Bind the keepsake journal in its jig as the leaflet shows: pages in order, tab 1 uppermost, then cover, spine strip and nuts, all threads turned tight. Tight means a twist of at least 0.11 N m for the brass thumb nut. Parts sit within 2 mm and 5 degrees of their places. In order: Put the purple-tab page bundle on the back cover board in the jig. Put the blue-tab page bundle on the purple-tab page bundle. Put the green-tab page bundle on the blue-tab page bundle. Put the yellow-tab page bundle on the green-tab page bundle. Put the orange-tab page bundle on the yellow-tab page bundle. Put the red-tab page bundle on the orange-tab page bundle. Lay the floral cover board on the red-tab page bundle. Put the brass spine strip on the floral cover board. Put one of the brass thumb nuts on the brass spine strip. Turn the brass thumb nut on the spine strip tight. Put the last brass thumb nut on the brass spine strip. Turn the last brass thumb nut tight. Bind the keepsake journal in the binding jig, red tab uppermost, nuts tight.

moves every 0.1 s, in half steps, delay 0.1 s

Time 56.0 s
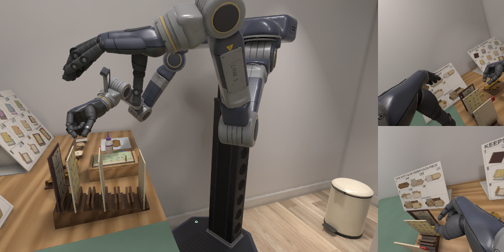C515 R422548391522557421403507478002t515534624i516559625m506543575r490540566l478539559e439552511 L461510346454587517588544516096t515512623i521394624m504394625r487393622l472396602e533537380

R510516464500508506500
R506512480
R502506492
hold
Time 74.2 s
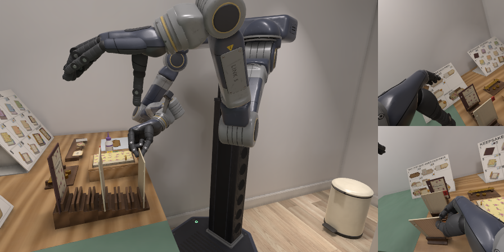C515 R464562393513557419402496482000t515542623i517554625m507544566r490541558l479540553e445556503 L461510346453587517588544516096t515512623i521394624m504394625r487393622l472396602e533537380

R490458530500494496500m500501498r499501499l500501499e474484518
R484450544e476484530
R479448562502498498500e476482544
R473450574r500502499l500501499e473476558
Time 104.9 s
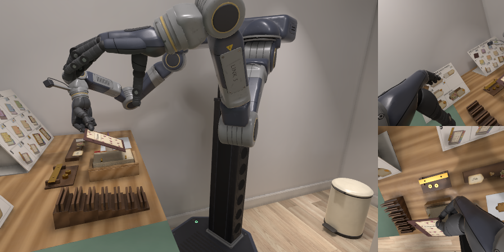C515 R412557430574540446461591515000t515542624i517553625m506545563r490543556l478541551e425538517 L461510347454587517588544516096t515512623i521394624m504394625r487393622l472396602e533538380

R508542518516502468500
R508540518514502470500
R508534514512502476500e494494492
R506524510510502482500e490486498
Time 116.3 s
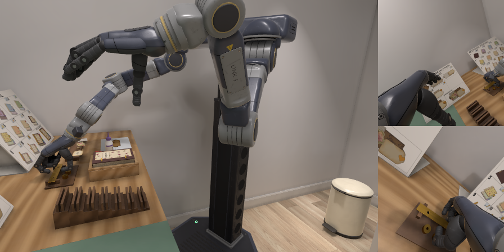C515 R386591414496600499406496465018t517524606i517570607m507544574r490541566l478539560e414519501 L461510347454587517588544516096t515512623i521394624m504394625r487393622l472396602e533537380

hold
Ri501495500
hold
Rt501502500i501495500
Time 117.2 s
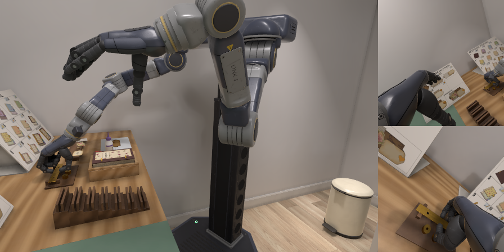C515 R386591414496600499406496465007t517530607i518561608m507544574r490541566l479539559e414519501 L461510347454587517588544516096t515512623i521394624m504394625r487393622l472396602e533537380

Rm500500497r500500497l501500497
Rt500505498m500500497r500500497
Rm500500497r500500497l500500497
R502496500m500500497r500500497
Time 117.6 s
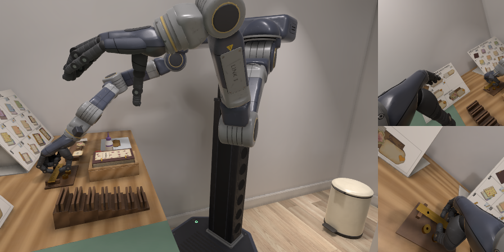C515 R386591414496600499406496465007t518531607i518561608m507544570r490541562l479539556e414519501 L461510347454587517588544516096t515512623i521394624m504394625r487393622l472396602e533537380

R502488502
R502478502500498500500m500500497r500500497l500501498
R504470502
R510466502500492500500
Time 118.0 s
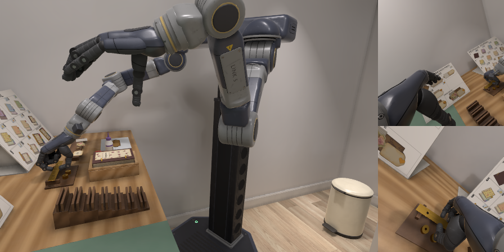C515 R386589414496600499407496465007t518531607i518561608m507544567r491540559l479539554e413518502 L461510347454587517588544516096t515512623i521394624m504394625r487393622l472396602e533537380

R520464500500482500500t500505497m500500497r499501498l500501499
R530460500500474500500e490474520
R536460502500468500500e490470524
R540460502500464500500m500501499r500501499l500501499
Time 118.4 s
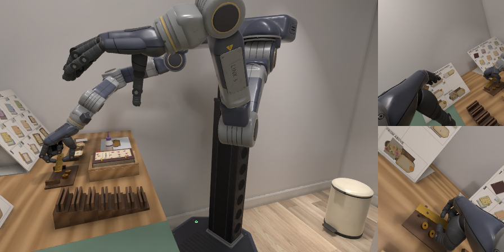C515 R391580414497600498413496451007t518531607i518561608m507544563r490541557l478541552e412514505 L461510347454587517588544516096t515512623i521394624m504394625r487393622l472396602e533538380

R542458502500464500500
R542460500500464500500
R542464500500464500500
R542472502500464498500e496472518
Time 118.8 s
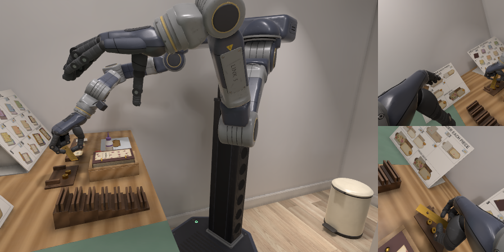C515 R400572414497600498430496429007t518531607i518561608m507545563r490542556l478542551e410508512 L461510347454587517588544516096t515512623i521394624m504394625r487393622l472396602e533537380

R542480506500462498500e496470520
R542492508500462500500
R542498508500464500500
R544502506500464500500
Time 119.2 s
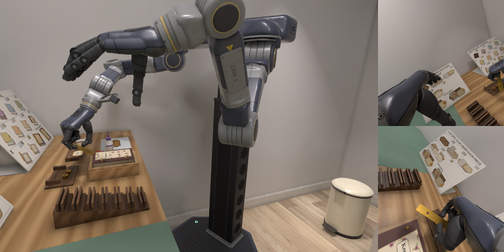C515 R409568415498600497453497412007t518531607i518561608m507545563r490542556l478542551e409503517 L461510347454587517588544516096t515512623i521394624m504394625r487393622l472396602e533538380

R544504508500464500500
R544504508500464500500
R542504508500464500500e498480502
R542502508500462500500e498478496
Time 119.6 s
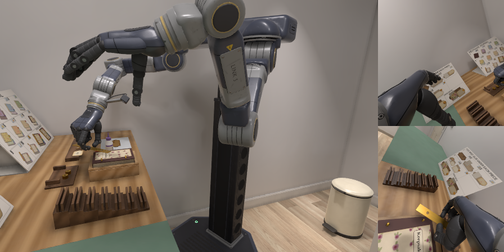C515 R418570417499600497479497402007t518531607i518561608m507545563r490542556l478542551e410501519 L461510347454587517588544516096t515512623i521394624m504394625r487393622l472396602e533537380

R544502508500462498500e498482494
R542504508500464498500e498488496
R542506508500464500500e498496496
R540510506498464500500e500510494
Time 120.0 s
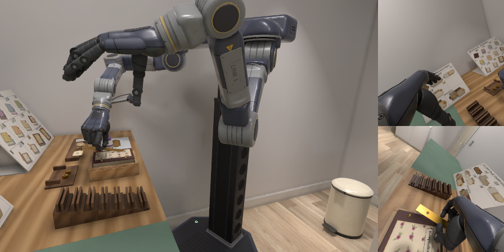C515 R427571419501600497506497400007t518531607i518561608m507545563r490542556l478542551e409496519 L461510347454587517588544516096t515512623i521394624m504394625r487393622l472396602e533538380

R534516506500466500500
R526520504500472500500
R518520502500478500500
R512514502500484500500
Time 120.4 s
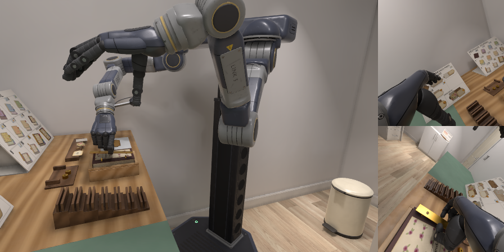C515 R434574419502600497530496405007t518531607i518561608m507545563r490542556l478542551e409500518 L461510347454587517588544516096t515512623i521394624m504394625r487393622l472396602e533537380

hold
R502500502500498500500
hold
hold
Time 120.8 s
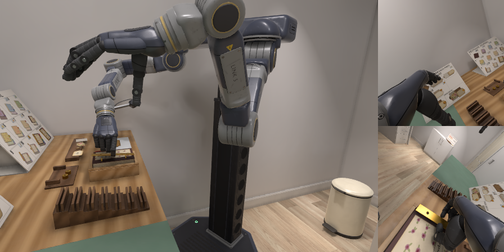C515 R435576419502600497535496406007t518531607i518561608m507545563r490542556l478542551e410503518 L461510347454587517588544516096t515512623i521394624m504394625r487393622l472396602e533537380

hold
R502500500502500500500
R504500500504498498500
R504500500504498496500
R502500500504498494500
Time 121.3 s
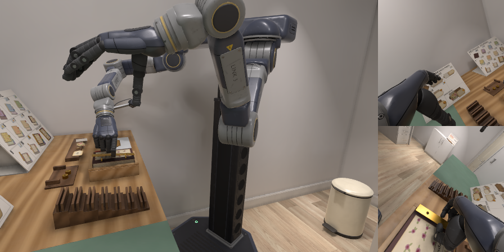C515 R435576419503600498535498407007t518531607i518561608m507545563r490542556l478542551e410503517 L461510347454587517588544516096t515512623i521394624m504394625r487393622l472396602e533537380

R502502500506498494500t499505496r500501499
R502502500506498496500
R502502500506500496500
R502502500504500496500
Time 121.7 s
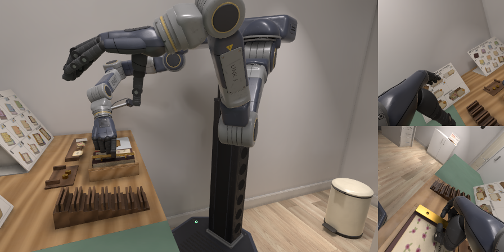C515 R435577419507600503537500407007t517531607i518562608m507545563r490543556l478542551e410504515 L461510347454587517588544516096t515512623i521394624m504394625r487393622l472396602e533537380

R502504502
R502506502
R502508502e500500492
R500508500
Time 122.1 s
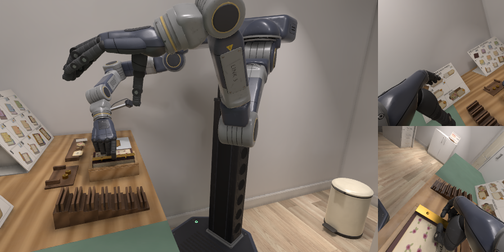C515 R435578419508600504537501407007t517531607i518562608m507545563r490543556l478542551e410505514 L461510347454587517588544516096t515512623i521394624m504394625r487393622l472396602e533537380

R502506500
R502506502
R502502502
hold
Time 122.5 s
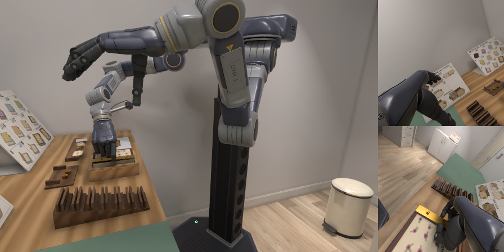C515 R435580419508600504537501407007t517531607i518562608m507545563r490543556l478542551e410506514 L461510347454587517588544516096t515512623i521394624m504394625r487393622l472396602e533537380

hold
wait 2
Rt500502498i501496498
Rt501500500i500499500
Rt500498500i500502500
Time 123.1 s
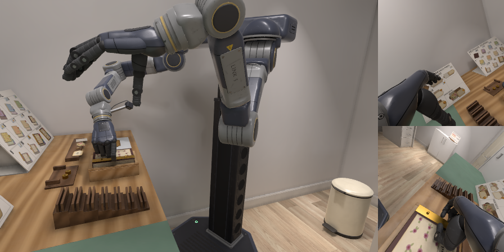C515 R435580419508600504537501407007t517531607i518562608m507545563r490543556l478542551e410506514 L461510347454587517588544516096t515512623i521394624m504394625r487393622l472396602e533537380

Rt500496501i500503500
Rt499495500i499506500m500500501r500500501l500500501
Rt499495500i499507499m500499505r500499504l500498504
Ri499505499m500499506r500497505l500499503
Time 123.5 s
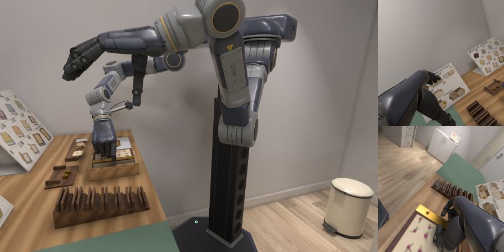C515 R435580419508600504537501407012t517527607i518565608m507545563r490543556l478542551e410506514 L461510347454587517588544516096t515512623i521394624m504394625r487393622l472396602e533537380

Rm500500506r500498506l501498505
R502500502m500500506r500500504l500500503
Rm500500505r500500504l500500503
Rr500500502l500500502
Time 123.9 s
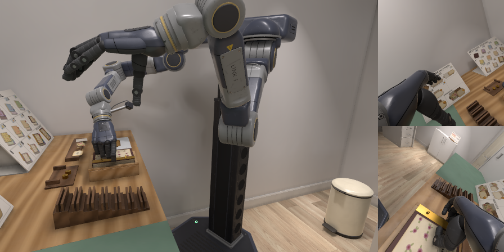C515 R435580419508600504537501407017t516524607i517570607m507544572r490541563l478540557e410506514 L461510347454587517588544516096t515512623i521394624m504394625r487393622l472396602e533537380

Rr500500502
R502496500r500500502l501500501
R502490500l501500501
R500480502
R498472502l500499501
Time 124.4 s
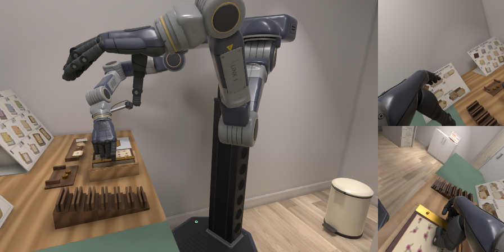C515 R435579419508600504537501407018t516524607i517570607m507544574r490540566l478540558e410505514 L461510347454587517588544516096t515512623i521394624m504394625r487393622l472396602e533537380

R494462502
R488454502
R486454502m499500501e496472502
R488460502e496472500
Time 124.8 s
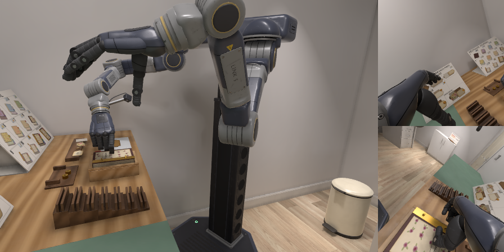C515 R433571419508600504537501407018t516524607i517570607m507544574r490540566l478539560e409502516 L461510347454587517588544516096t515512623i521394624m504394625r487393622l472396602e533537380

R492472502e498486498
R498486500e500498498
Re500502496
hold
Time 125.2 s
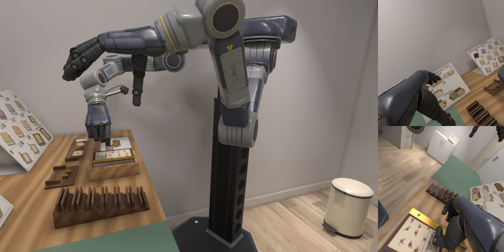C515 R431565419508600504537501407018t516524607i517570607m506544574r490540566l478539560e409498516 L461510347454587517588544516096t515512623i521394624m504394625r487393622l472396602e532537380

R502500502
Rt501500501i500501503
Rt501495508i499508510m500500511
Rt501482516i502520517m499510532
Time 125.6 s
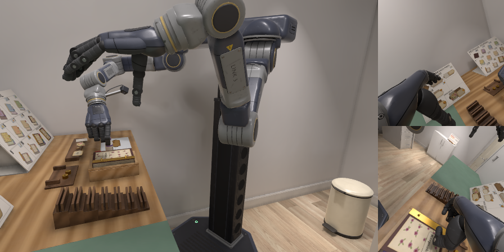C515 R431565419508600504537501407018t517524607i517570608m506544574r490540566l478539560e409498516 L461510347454587517588544516096t515512623i521394624m504394625r487393622l472396602e533537380

Rt500471515i503530513m499539547
Rt501471508i506524505m501559537
Rt498481501i506510500m502545517
Ri504505499m502527502
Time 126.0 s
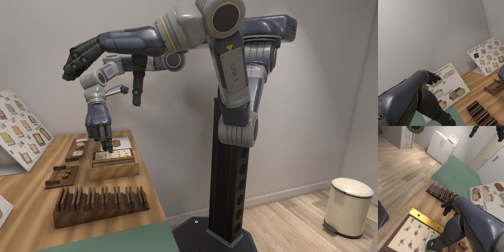C515 R431565419508600504537501407078t518496624i520601625m505579623r490540566l478539560e409498516 L461510347454587517588544516096t515512623i521394624m504394625r487393622l472396602e533537380

Rm500511499
hold
R496500502500504500500t499508501i500488501m500489500
R488500502500512502500t499516501m500488500
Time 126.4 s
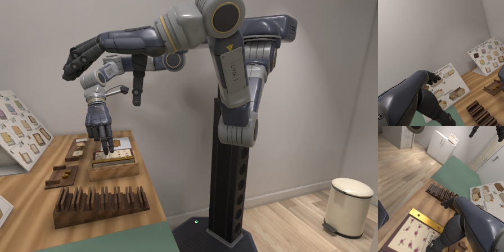C515 R431565419508600504536501407096t516488623i524606624m506606625r490540566l478539560e409498516 L461510347454587517588544516096t515512623i521394624m504394625r487393622l472396602e533537380

R480500502500522502500t499515501i500487500m500488500
R474500504500528502500t500512500i500489500m500488500
R468502504500532502500t500512500i500488500m500488500
R466502504500532502500t500513500i500488500m500488500
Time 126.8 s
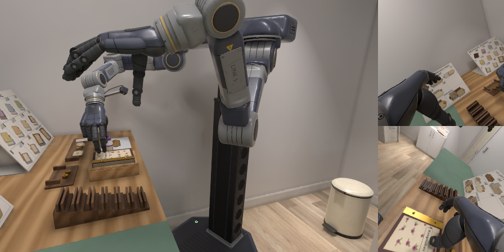C515 R426566420508600503520502402066t515506625i523587625m506588625r490540566l478539560e409495518 L461510347454587517588544516096t515512623i521394624m504394625r487393622l472396602e533537380

R468502504500532502500t500511500i500488500m500488500e498472498
R468500502500534502500t500510500i500488500m500488500e498466494
R468500502500534502500t500509500i500493500m500489500e500468492 Le500500500
R468502504500532504500t500502500i500495500m500495500
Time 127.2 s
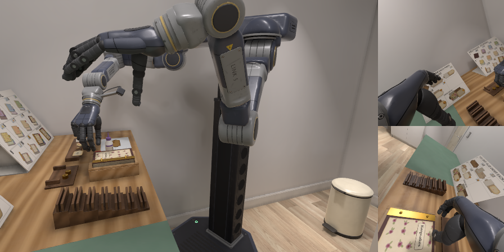C515 R418566420507600502494502400037t515520625i523572625m506573625r490540566l478539560e409489519 L461510347454587517588544516096t515512623i521394624m504394625r487393622l472396602e533537380

R470502504502532504500t500503500i500497500m500497500
R468498502500534502500t500503499m500498499
R468502504500534502500t501513497i500494499m500493498r500500498l501501498
R468502504500534502500t500503499i500498499m500498499r500500499l501500500e500498488
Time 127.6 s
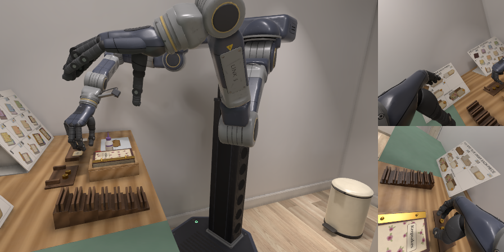C515 R411567420505600501469502405027t515525624i523568625m506568625r490540566l478539560e409485518 L461510347454587517588544516096t515512623i521394624m504394625r487393622l472396602e533537380

R468502502500534502500t501508498i500495499m500496499r500500498l500500499
R468500502502534502500t500495501i500503500m500503501r500500501l500500501
R470504502500534502500i500503501m500503501
R472512502500532504500t499494502
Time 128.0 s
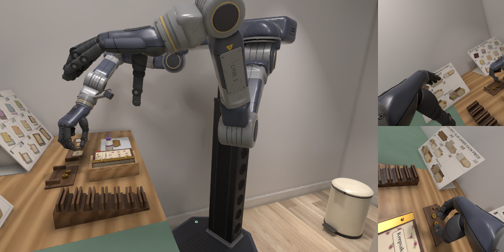C515 R403567421504600500446502416020t516530623i523565625m506565624r490540565l479539559e409485516 L461510347454587517588544516096t515512623i521394624m504394625r487393622l472396602e532538379

R476522500500532504500
R478532496500532502500
R482540496502532502500e498536466 Le500500502
R484542494502532502500e500536462
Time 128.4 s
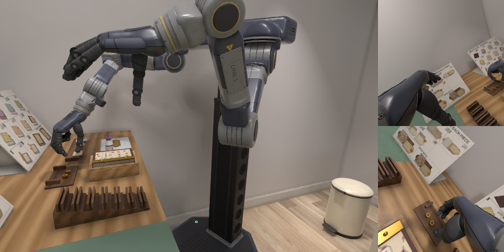C515 R397573420502600500427501432027t515525625i523568625m506568625r490540566l479539559e408491513 L461510347454587517588544516096t515512623i521394624m504394625r487393622l472396602e532538379

R486538494500530502500e502536466
R490532498500524504500e502530472
R494522500500514502500
R498508500500508500500
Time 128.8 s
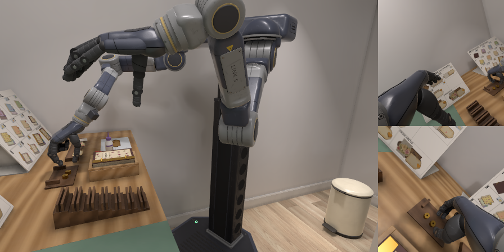C515 R394581419500600500415500447027t515525625i523568625m506568625r490540566l479539559e408499506 L461510347454587517588544516096t515512623i521394624m504394625r487393622l472396602e533537380

R500500500
R502500500
hold
hold
R500506502
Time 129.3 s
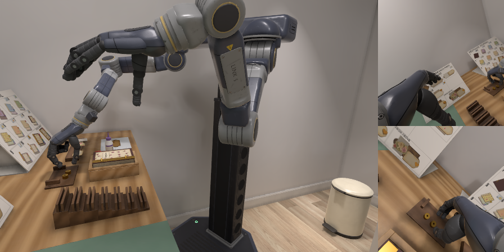C515 R394582419500600500414500450027t515525625i523568625m506568625r490540566l479539559e408500505 L461510347454587517588544516096t515512623i521394624m504394625r487393622l472396602e533537380

R502512502
R502518500
R502520500
R502520502
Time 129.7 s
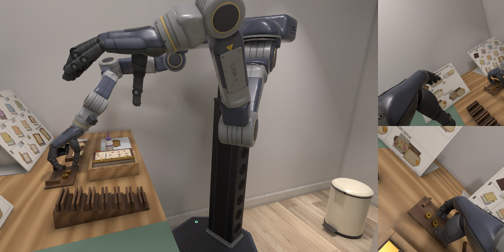C515 R394585419501600500414501449027t515525625i523568625m506568625r490540566l479539559e409502505 L461510347454587517588544516096t515512623i521394624m504394625r487393622l472396602e533537380

R502518502
R502514502
R502508500e500500492
R502504500
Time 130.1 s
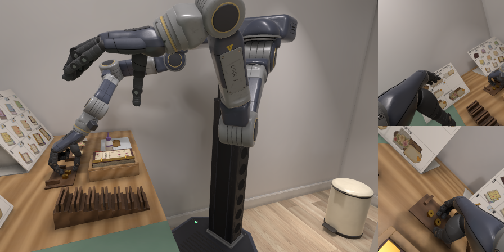C515 R394589419501600500414501449027t515525625i523568625m506568625r490540566l479539559e409505505 L461510347454587517588544516096t515512623i521394624m504394625r487393622l472396602e533537380

hold
hold
Rt500506500i500495500m500496500
hold
Rt500506500i500494500m500495500
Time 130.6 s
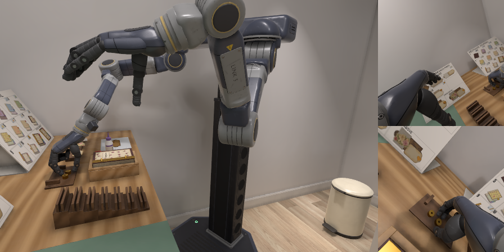C515 R394590419500600500414500449022t515528625i523565626m506566625r490540566l479539559e409504504 L461510347454587517588544516096t515512623i521394624m504394625r487393622l472396602e533537380

Rt500505500i500494500m500495500
Rt500505500i500494500m500496500
Rt500503500i500494500m500495500
Rt500500499i500500499m500495500
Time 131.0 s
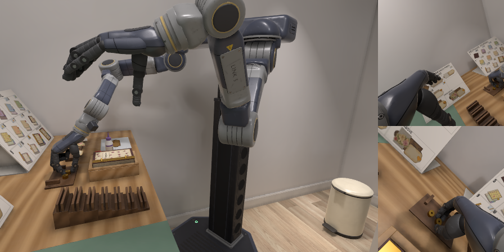C515 R394590419500600500414500449012t515533625i524560626m506560625r490540566l479539559e409504504 L461510347454587517588544516096t515512623i521394624m504394625r487393622l472396602e533537380

Rt501506498i499497498m500499499
Rt501512496i499495498m500498498r500500498l500500498
Rt501514496i499494498m500498498r500500497
Rt501512497m500496498l501500497
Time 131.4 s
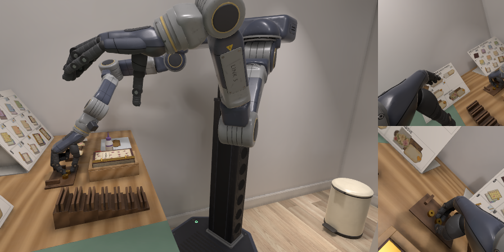C515 R394590419500600500414500449011t515534624i524559625m506559625r490540566l479539559e409504504 L461510347454587517588544516096t515512623i521394624m504394625r487393622l472396602e533538380

R502490502t501510497i499493498r500500497
R502482502r500500497l501501498
R502474500500494502500r500500497l500500498
R506468500500488500500
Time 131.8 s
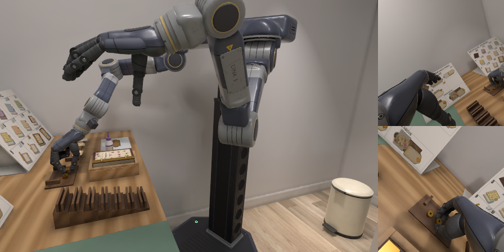C515 R394588419500600500414500449009t515535624i524559626m506560625r490540562l479540556e409503504 L461510347454587517588544516096t515512623i521394624m504394625r487393622l472396602e533537380

R510466500500476500500r500500497l500500498
R512466498500462500500e496462518
R518466498500452500500e496450520
R520464498500448500500t501511497r499501498l500501498e496448520
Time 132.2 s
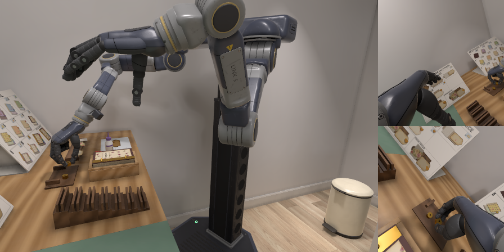C515 R396580418500600500428500431009t515534624i524559626m506560625r491540558l479540553e408497508 L461510347454587517588544516096t515512623i521394624m504394625r487393622l472396602e533538380

R522464498500444500500t501513497i498493498m499495498e500446512 Le502496502
R520464498500444500500t502514496i498492498m499494498e502444504
R518470498500448500500t502515495i498491497m500493497r500501499l500501499e504454502
R516470496500450500500t502514495r500502499e502484508
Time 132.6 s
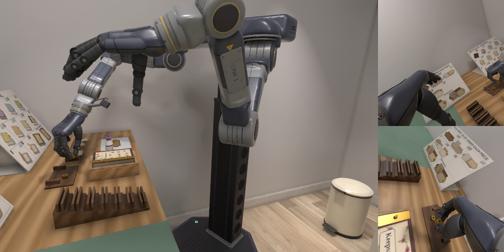C515 R400573418500600501462501408009t515535625i524559626m506559625r490541557l478541552e408485511 L461510347454587517588544516096t515512623i521394624m504394625r487393622l472396602e533537380

R518476498500450500500m500494497
R520480498498448500500
R522490500500446500500
R524494500500444500500
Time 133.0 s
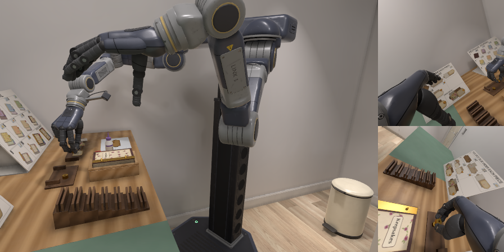C515 R403569417500600500494500400009t515535624i524558626m506559625r490543556l478542551e408488515 L461510347454587517588544516096t515512623i521394624m504394625r487393622l472396602e533537380

R526498498500444500500e502554490
R526500498500444502500e500538474
R524500496500442502500e500528466
R524498498500442500500
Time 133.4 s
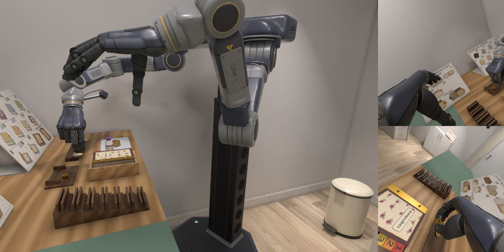C515 R409568416500600500540500409009t515535624i524558626m506559625r490543556l478542551e409499514 L461510347454587517588544516096t515512623i521394624m504394625r487393622l472396602e533537380

R526498498500444500500
R524498498500444500500
R524500498502444502500e503502442
R526500498502444502500e505498440
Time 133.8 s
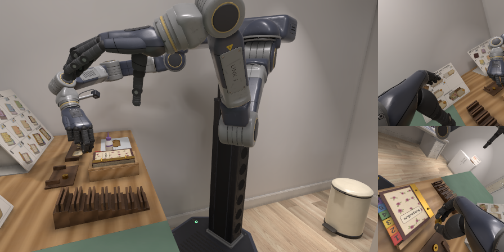C515 R414568416500600500575500434009t515535624i524558626m506559625r490543556l478542551e409504505 L461510347454587517588544516096t515512623i521394624m504394625r487393622l472396602e533537380

R524498498500444500500e507498438
R524498498500446500500
R524498498500446502500
R526498498500444500500
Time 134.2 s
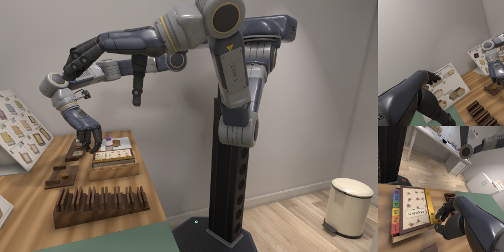C515 R418568415500600500594500466009t515535624i524558626m506559625r490543556l478542551e410503493 L461510347454587517588544516096t515512623i521394624m504394625r487393622l472396602e533538380

R524500498502444500500
R524502498502444500500e523490438
R522504500500444502500e523492442
R520508500500446502500e525496444
